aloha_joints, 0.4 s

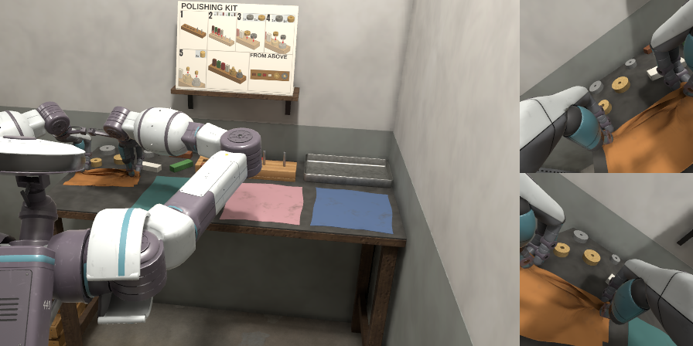R joints -37 146 85 97 63 -81 77, 892 -74 833, 1 0 -100, 98 -20 0, 0, tips 21 48 154, 30 68 155, 5 67 154. L joints 133 37 -82 90 66 -72 44, 933 109 832, 0 1 -100, -98 19 0, 0, tips 21 -49 153, 30 -65 155, 5 -65 153. Torso joints 168. Base. Camera -730 -387 1582, 90 -8 -43, -8 -100 3
[2.326, 0.654, -1.423, 1.570, 1.149, -1.253, 0.759, 0.00, 0.021, -0.049, 0.153, 0.030, -0.065, 0.155, 0.005, -0.065, 0.153, -0.642, 2.552, 1.484, 1.689, 1.102, -1.406, 1.352, 0.00, 0.021, 0.048, 0.154, 0.030, 0.068, 0.155, 0.005, 0.067, 0.154, 0.168, 0.000, 0.000, 0.000]

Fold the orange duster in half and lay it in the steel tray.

[2.326, 0.654, -1.423, 1.569, 1.149, -1.253, 0.759, 0.00, 0.024, -0.071, 0.144, 0.029, -0.050, 0.148, 0.006, -0.062, 0.151, -0.640, 2.554, 1.484, 1.681, 1.105, -1.404, 1.345, 0.28, 0.021, 0.031, 0.153, 0.030, 0.086, 0.155, 0.006, 0.085, 0.154, 0.168, 0.000, 0.000, 0.000]
